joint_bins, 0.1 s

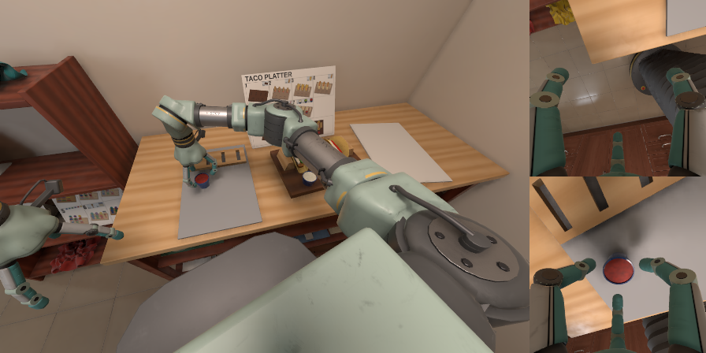R joints 81 11 -83 74 -137 113 6, 564 -28 67, 0 0 -100, -95 -32 0, 71, tips 0 -44 146, 38 22 147, -37 21 146. L joints 100 58 -90 128 -118 114 -57, 381 261 168, 0 0 -100, 0 -100 0, 142, tips 0 82 147, 71 -41 147, -71 -41 147. Torso joints 374. Base. Head -29 50. Camera 94 -35 554, 56 -31 -77, -48 -88 0

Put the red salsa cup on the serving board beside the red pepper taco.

126 128 128 128 127 126 129 127 128 128 128 128 128 128 128 128 128 128 128 128 128 128 128 128 255 128 128 128 128 128 128 128 128 128 128 128 128 128 128 128
